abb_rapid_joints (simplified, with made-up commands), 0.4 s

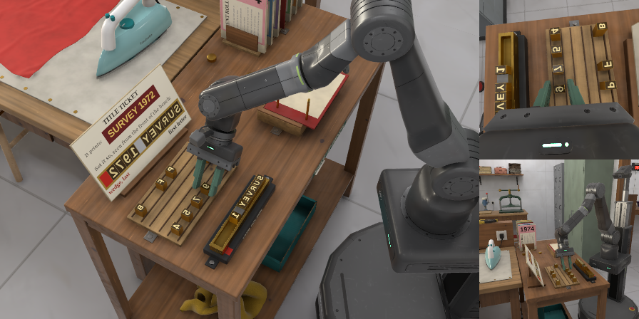R joints 7 39 82 37 52 93, 605 -11 38, 26 45 -86, 86 -51 0, 32. Torso joints 361. Base. Camera 533 726 1124, -1 -60 -80, -100 2 -1
MoveAbsJ [6.8,38.5,81.8,36.9,52.1,92.9], v10, fine, tool0;
g_MoveTo 32.0;
Set_torso [361.3];
Set_base [0.0,0.0,0.0];

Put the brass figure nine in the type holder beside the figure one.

MoveAbsJ [6.9,38.6,81.8,36.9,52.2,92.9], v10, fine, tool0;
g_MoveTo 14.0;
Set_base [0.1,0.1,0.0];
